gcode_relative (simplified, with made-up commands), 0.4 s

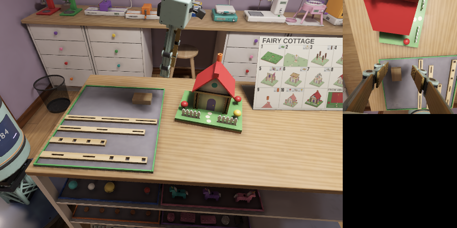R 761 186 200, -14 2 -99, -20 -98 1, 74. Camera 806 -521 578, -3 75 -66, 100 6 2

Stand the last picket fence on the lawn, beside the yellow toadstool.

G91 G1 X-3.4 Y5.9 Z-3.0 A0.0 B0.0 C0.0 S80.0
